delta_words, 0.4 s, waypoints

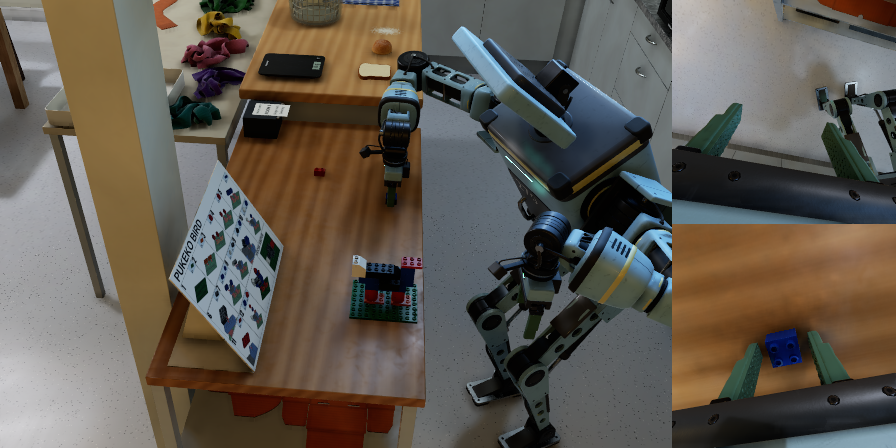R 175 1146 1571, -1 100 1, 9 -1 100, 52. L 399 990 956, 0 100 0, 8 0 100, 89. Base. Camera 1164, 1 62 78, 100 -1 0

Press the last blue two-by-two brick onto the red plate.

R right 0 close 41 B500500500
